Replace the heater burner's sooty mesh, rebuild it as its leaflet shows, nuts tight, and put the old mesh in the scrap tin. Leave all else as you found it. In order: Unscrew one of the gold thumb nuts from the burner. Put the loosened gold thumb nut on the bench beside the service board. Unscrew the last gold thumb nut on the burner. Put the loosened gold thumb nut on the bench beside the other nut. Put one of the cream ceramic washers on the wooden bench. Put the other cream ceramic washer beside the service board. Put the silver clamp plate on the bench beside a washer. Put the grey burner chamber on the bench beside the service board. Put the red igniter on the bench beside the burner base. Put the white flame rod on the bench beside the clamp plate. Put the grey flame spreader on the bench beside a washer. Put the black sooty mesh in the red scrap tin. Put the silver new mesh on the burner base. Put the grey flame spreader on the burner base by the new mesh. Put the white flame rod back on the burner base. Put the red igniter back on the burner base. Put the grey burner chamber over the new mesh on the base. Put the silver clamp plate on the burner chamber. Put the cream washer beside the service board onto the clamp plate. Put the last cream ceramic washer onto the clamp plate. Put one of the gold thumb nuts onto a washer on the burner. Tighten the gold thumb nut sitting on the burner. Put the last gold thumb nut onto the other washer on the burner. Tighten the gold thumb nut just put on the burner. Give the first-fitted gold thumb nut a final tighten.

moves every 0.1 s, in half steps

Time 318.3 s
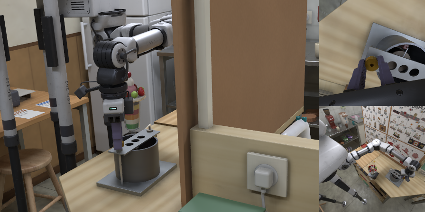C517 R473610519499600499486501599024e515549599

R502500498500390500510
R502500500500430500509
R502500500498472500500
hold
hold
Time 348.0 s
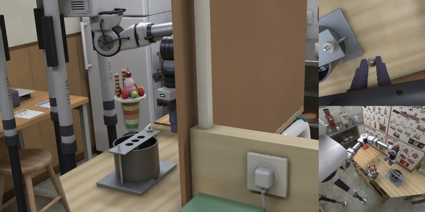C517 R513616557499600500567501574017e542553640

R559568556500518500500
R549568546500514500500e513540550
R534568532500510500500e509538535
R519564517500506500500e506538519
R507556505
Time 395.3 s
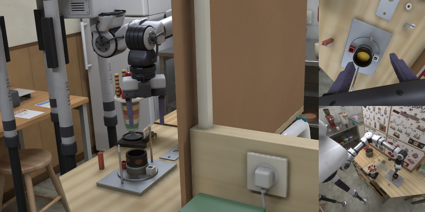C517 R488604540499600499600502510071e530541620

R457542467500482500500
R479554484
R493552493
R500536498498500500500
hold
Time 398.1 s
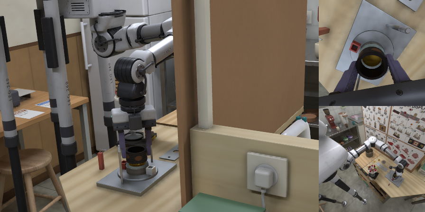C517 R482622535498600500598502518056e527549612

R515416516500506498500
R528412531500512500500
R541418547502520500500
R559444564502526500500
R569472577500532500500e545498589
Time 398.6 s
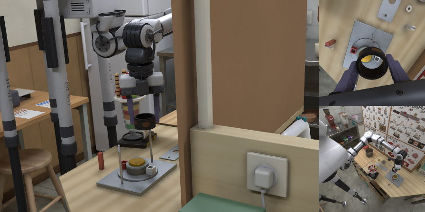C517 R491602545500600499600500504056e532539625

R574492584500534502500
R575500586502534502500
R575502586502534500500
R573504586502536500500
R575504586502536500500
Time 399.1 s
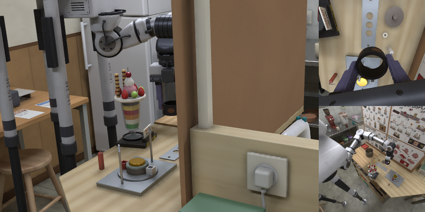C517 R510601567499600499596501473056e542542652

R575504586500534500500
R574504584500534500500
R575504586500534502500
R574504584502534502500
R575504586502534500500
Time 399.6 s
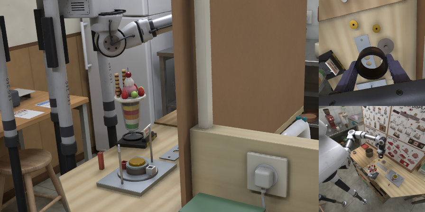C517 R530602589498600499583501445056e543547678

R573504586502536500500
R573504586500536500500e481528587
R574506584500534500500
R574506584500534500500
R575504586502534500500
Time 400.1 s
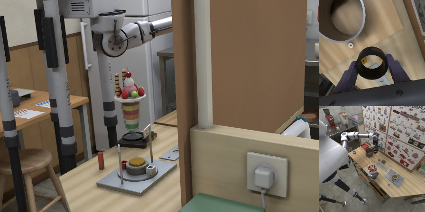C517 R549604611498600499562500422056e538553701

R575504586502536500500
R573504584500536500500
R573504586500536500500
R575504586500534500500
R575504586500534500500
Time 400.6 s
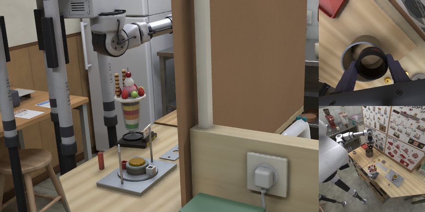C517 R568605634499600499535500406056e531557715

R574506584500534500500
R574504584502536500500
R573504584502536500500
R573504586500536500500
R573506586500534500500
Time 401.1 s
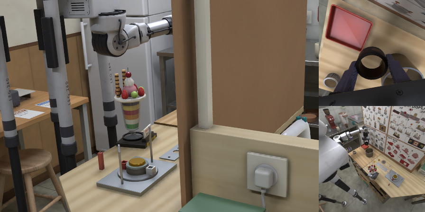C517 R588606656498600499504499400056e527559721

R570510581500532500500
R554528561500526500500
R536546538500518498500
R517554517e500532502
R505548505e500530502
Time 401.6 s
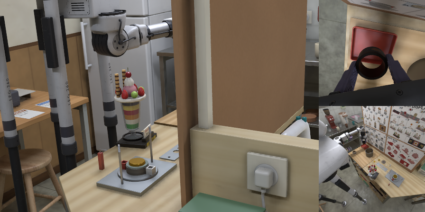C517 R600614670499600499484499401056e527563721

R500530500
hold
hold
hold
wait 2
R498518498
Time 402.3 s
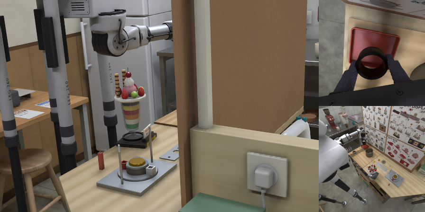C517 R600618670499600499484499401056e527566722

R494536499
R494548499
R496548501
R498544500
R498538500
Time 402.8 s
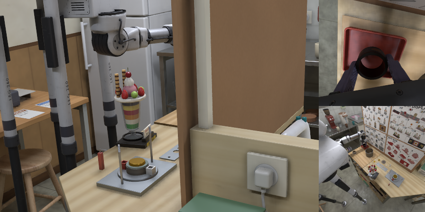C517 R599629670499600499484499401056e526571722

R500530500
R500524500
R500514500
hold
R500506500502502502500
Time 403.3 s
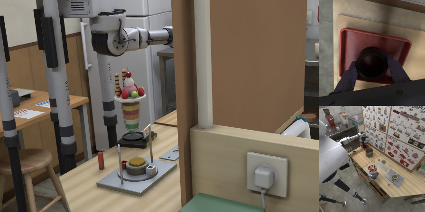C517 R599633670499600499484499401056e526573722

hold
hold
R498508500500500500510
hold
hold
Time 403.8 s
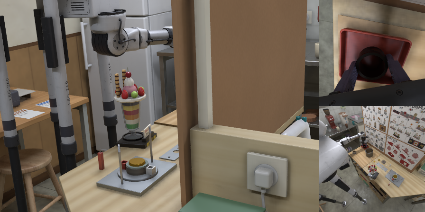C517 R599633670500600499484499401056e526573722

hold
hold
R500502500
R500494500
R500480500
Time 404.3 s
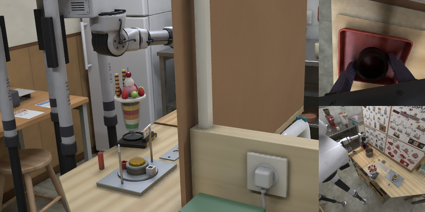C517 R599634670499600499484499401066e526573722

R500462500500500500505
R496444503500498500500
R488436510500496500500
R457448530500490500500
R428466552500484500500e441492564
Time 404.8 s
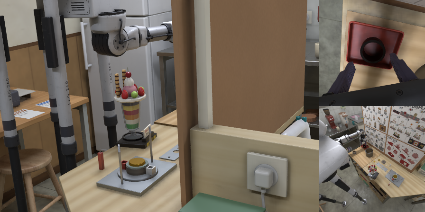C517 R595621672499600500487500401071e523567726

R410478563500480500500e420498574
R406482564500478502500e417498570
R406480564500478502500e412494565
R406482564500478502500e407500560
R408482564500478500500
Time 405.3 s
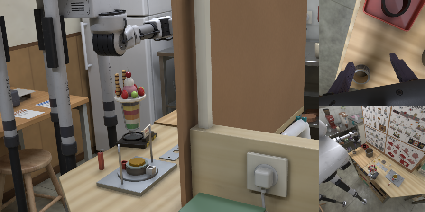C517 R571615689499600500506500400071e501566744

R412488561500480500500
R428510550500484502500
R450536536500488502500
R475550517
R493548505
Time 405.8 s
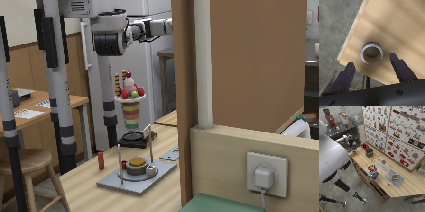C517 R555620700499600500518500402071e483569752

R500530500
R500512500
hold
hold
R496514501
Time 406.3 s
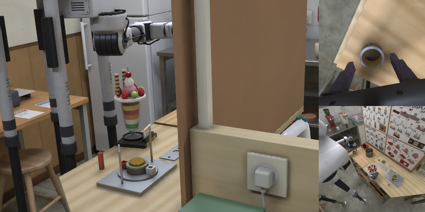C517 R555624700499600500518500402071e483571752

R494530501
R494538499
R496536499
R498530500
R500524500
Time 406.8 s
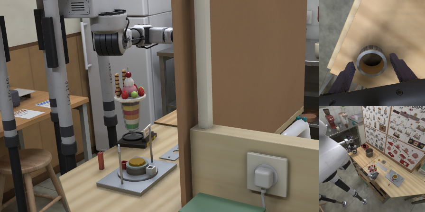C517 R554633700499600500518500402071e482574752

R500514500
hold
hold
R500500500500500500481
hold
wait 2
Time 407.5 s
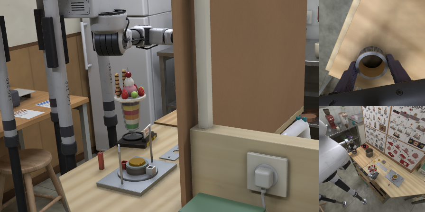C517 R554634700499600500518500402057e482575752

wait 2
R500496500
R500478500
R499456496e500488502
R489446474e506482501
R478450447
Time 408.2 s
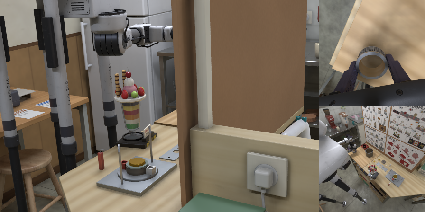C517 R553627698499600500519500402056e482573752

R467460423500502500500
R461472408498504500500
R457478402
R457478402500504500500
R457478400
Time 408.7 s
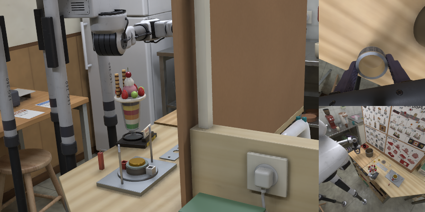C517 R543619675499600500516500401056e493568748

R457478400
R457478400498502500500
R457478400498504500500e580492449
R455478400
R457478400498504500500
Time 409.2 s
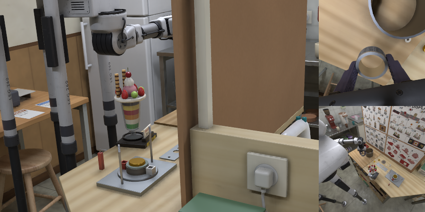C517 R532613649499600500514500401056e513564736

R457478400
R457478400498504500500
R458478402
R458478402500504500500
R457478400
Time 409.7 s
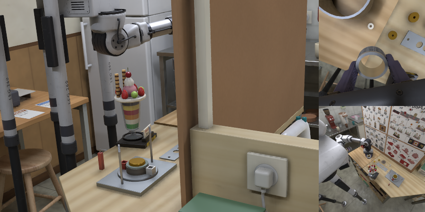C517 R521607623499600500511500401056e533557712

R457480400498504500500
R457480400
R457478400498504500500
R457478400
R457480400500504500500
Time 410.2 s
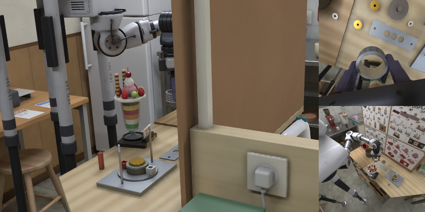C517 R510602597499600500508500400056e544549680

R455484400
R455488400
R455492400498502500500
R457498400498504500500
R457502400498504498500
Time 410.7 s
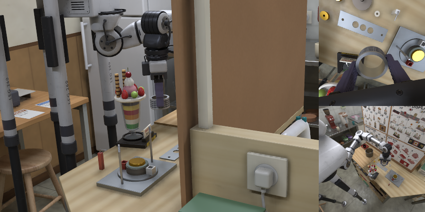C517 R498599571498600500505500400056e543545649

R457506400498504498500
R455508400
R457508400500504500500
R457510400
R461516408
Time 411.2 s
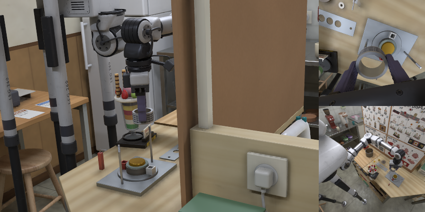C517 R487601545499600501502501400056e533546622

R472534434498502500500
R485552462
R495558485
R499550496
R500528500
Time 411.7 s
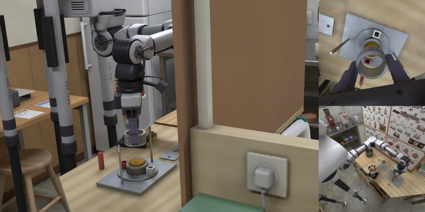C517 R482612535498600500502500400056e528552613

hold
R502500500
hold
R500504500
R500516500
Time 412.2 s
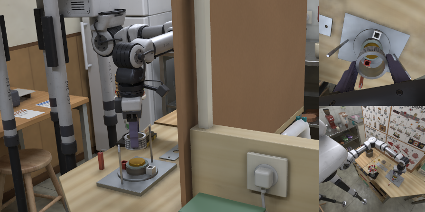C517 R482614535498600500502500400056e528553613

R500532502500502498500
R500542502
R500542500498500498500
R500534500
R500526500
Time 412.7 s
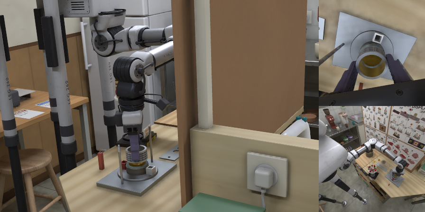C517 R482624535500600499501499400056e529557613

R500520500
R498518500
hold
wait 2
R500506500500500500515
hold
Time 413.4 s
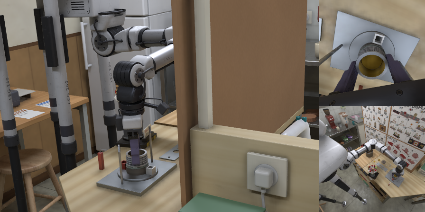C517 R482626535500600499501499400056e529558612

hold
hold
hold
hold
R500496500
R500480500
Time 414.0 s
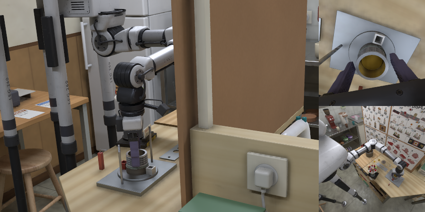C517 R482626535500600499501499400071e529558612

R502458502500500500460
R507434505500500500460
R514420512500502500460
R531418525
R550426538502504500500
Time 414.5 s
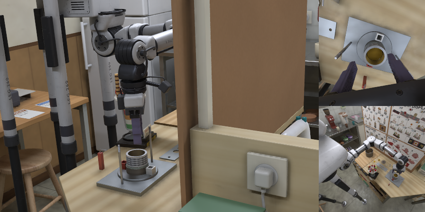C517 R485610538500600498500498400056e530550617

R568456550502506502472
R578486559500508502500
R583512564500508500500
R583522564502508500500
R583526564502508500500
